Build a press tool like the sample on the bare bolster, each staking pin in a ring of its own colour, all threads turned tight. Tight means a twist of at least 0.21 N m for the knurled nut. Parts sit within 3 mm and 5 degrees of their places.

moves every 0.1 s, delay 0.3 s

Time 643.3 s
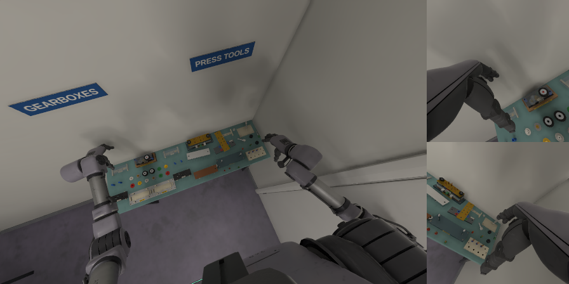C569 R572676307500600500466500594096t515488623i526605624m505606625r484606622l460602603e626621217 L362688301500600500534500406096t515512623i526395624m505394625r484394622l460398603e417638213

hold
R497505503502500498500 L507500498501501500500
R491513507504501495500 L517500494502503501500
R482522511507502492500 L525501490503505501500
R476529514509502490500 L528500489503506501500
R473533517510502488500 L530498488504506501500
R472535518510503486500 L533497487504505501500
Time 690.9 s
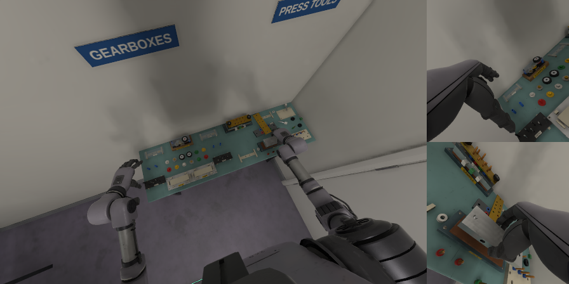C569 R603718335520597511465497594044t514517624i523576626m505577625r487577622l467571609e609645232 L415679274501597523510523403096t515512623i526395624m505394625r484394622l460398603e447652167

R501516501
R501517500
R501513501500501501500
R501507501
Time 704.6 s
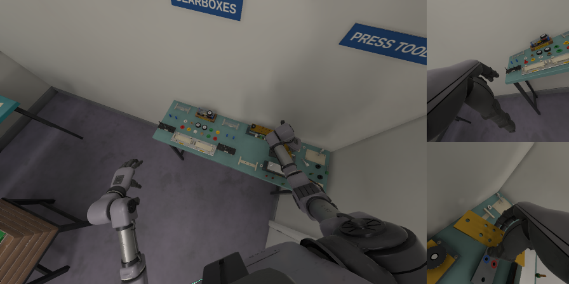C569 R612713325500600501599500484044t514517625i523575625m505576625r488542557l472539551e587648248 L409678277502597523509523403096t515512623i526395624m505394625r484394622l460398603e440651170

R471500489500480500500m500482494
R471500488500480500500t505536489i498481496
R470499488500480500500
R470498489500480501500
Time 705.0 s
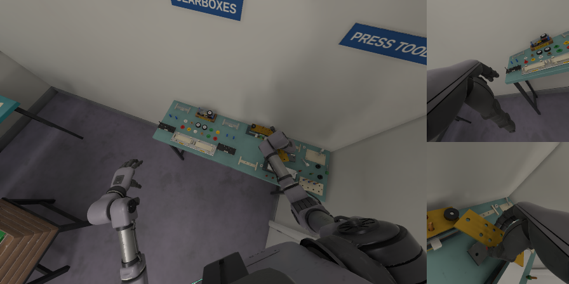C569 R599710320500600500599500513044t514517625i523575625m505576625r488543555l472540551e584651236 L409678277501597523509523403096t515512623i526395624m505394625r484394622l460398603e440651170

R471498489500480501500
R471499488500480500500
R470499488500480500500
R470499488500480500500
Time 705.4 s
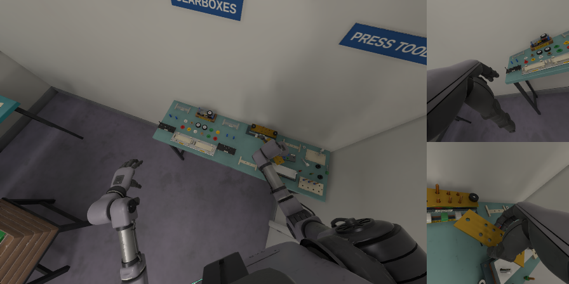C569 R587710316500600500591500541044t515517625i523576626m505576625r488543555l472540551e578653225 L409677277501597523509523403096t515512623i526395624m505394625r484394622l460398603e440651170

R470499488501480501500
R471499488501480501500
R471499488500480500500
R471501488500480500500
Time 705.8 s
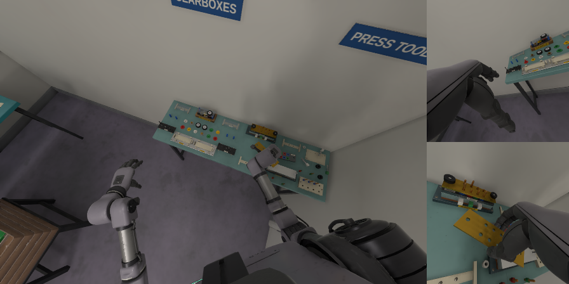C569 R575710311501600500576500565044t515517625i523576626m505576625r488543555l472540551e572653215 L409678277501597523509523403096t515512623i526395624m505394625r484394622l460398603e440651170

R470506489500480501500
R474519489500482501500
R479532492500486500500
R488536495500492500500
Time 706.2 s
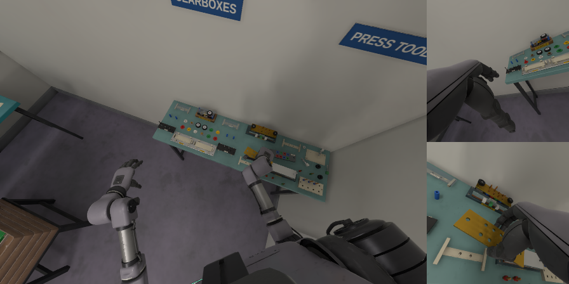C569 R563710306501600500555499584044t515517625i523576626m505576625r488543555l472540551e565652205 L409678277501597523509523403096t515512623i526395624m505394625r484394622l460398603e440651170

R495532498500497501500
R500519500
hold
hold
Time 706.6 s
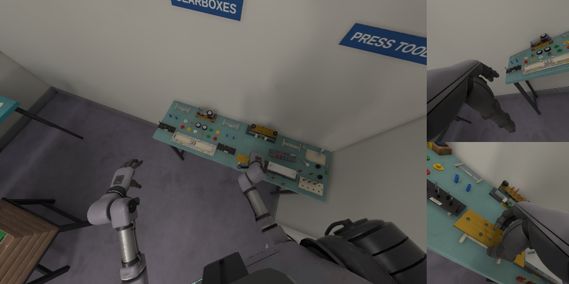C569 R554721302501600500537500593044t515517625i523576626m505576625r488543555l472540551e560651203 L409678277501597523509523403096t515512623i526395624m505394625r484394622l460398603e440651170

R500499500
R500500500
R501505501501499501500
R501509502502499503500
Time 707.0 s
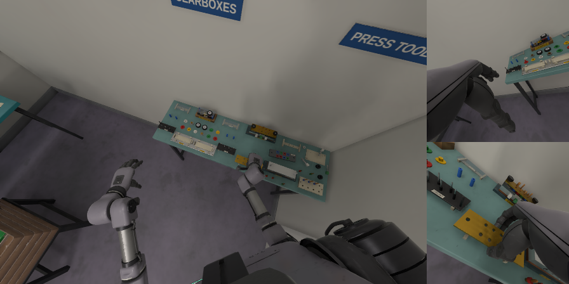C569 R554726302500600500536500593044t515517625i523576626m505576625r488543555l472540551e561652204 L409678277501597523509523403096t515512623i526395624m505394625r484394622l460398603e440651170

R502510501
R501508500
R500504500
hold
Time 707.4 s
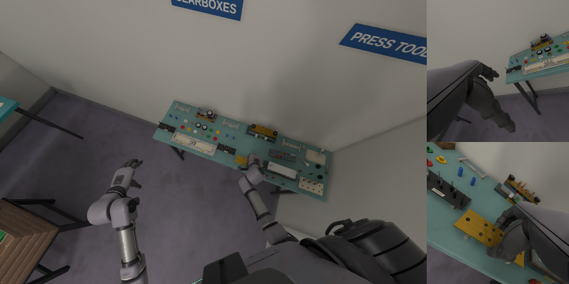C569 R554729303498600502536499593044t515517625i523576626m505576625r488543555l472540551e562652204 L409678277501597523509523403096t515512623i526395624m505394625r484394622l460398603e440651170

hold
R500500500t502527493i499485497m500487496
Rt501509499i500495499m500495499
Rt500499500i500501500m500501500
R500500500
Ri500501500m500501500
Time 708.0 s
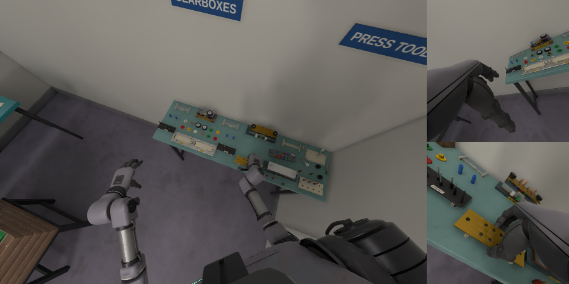C569 R554731303497600502536499593044t515516624i523576626m505576625r488543555l472540551e563652205 L409678277501597523509523403096t515512623i526395624m505394625r484394622l460398603e440651170

Rt500500499i500501500m500501500
Rt500498500i500503500m500503500
Rt500494500i501506500m500506500r500499503l500499502
Rt500494500i501506500m500507500r500497506l500499504
Rt500497500i500503500m500504500r500498507l500499504
R500499500m500500499r500499506l500499505
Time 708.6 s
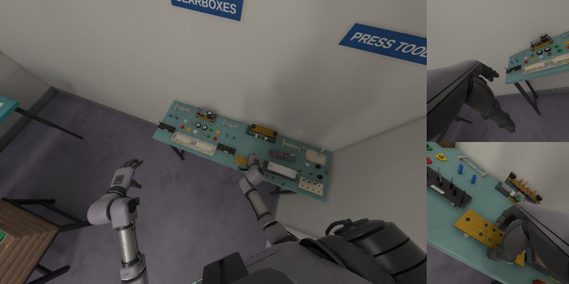C569 R554731303497600502536499593050t515514624i523579626m505579626r488543555l472540551e563652205 L409678277501597523509523403096t515512623i526395624m505394625r484394622l460398603e440651170

R500493500t500501500m500499500r500500504
R500488500r500500503l500499503
R500490500t500501500
hold
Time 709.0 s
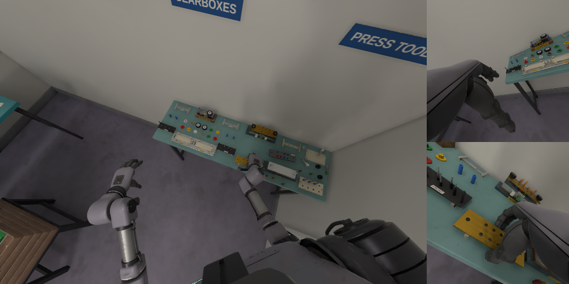C569 R554731303497600502536499593061t515509624i524584626m505584625r489540563l473539556e563652205 L409678277501597523509523403096t515512623i526395624m505394625r484394622l460398603e440651170

hold
hold
hold
hold
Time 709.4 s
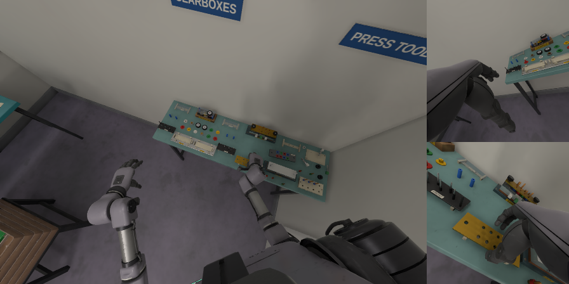C569 R554727303497600502536499593059t515510624i524584626m505584625r489540566l473538559e563652204 L409678277501597523509523403096t515512623i526395624m505394625r484394622l460398603e440651170

R499500500
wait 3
R500507500499500499500
R500512501498500498500t500502500i500499500m500498500
R500510501498500498500t500505500i500496500m500495500
R500504501t500508500i499492500m500492500
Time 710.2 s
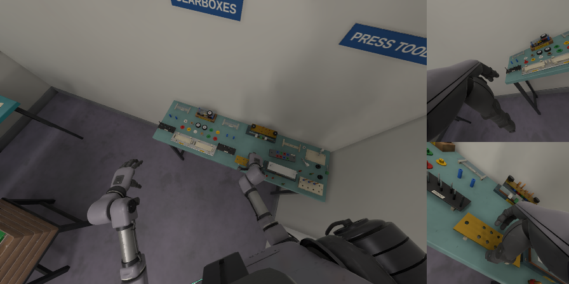C569 R554727303497600502536499593059t515510624i524584626m505584625r489540566l473538559e562652204 L409678277501597523509523403096t515512623i526395624m505394625r484394622l460398603e440651170

Rt500510500i499490500m500490500
Rt500499500i500495500m500495500
Rt500505499i500497499m500497499
Rt501523496i499490498m500490497r500500498l500500499
